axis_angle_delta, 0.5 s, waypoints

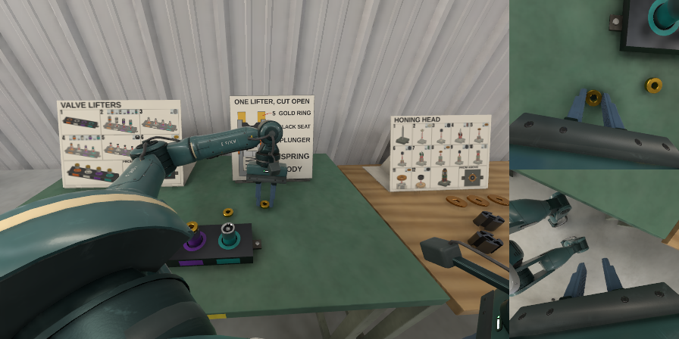R 289 -100 66, 0 1 -100, 99 -17 0, 30. L 398 289 20, -22 -14 -97, -57 82 1, 28. Base. Head 42 33. Camera 96 60 384, 62 56 -55, 67 -74 0

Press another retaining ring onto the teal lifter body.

right position: 0.0 0.0 0.0
left position: -10.8 -0.7 7.1; rotation: -0.31 -0.94 -0.15 0.1; gripper: 0.0
base: 0.0 0.0 0.0
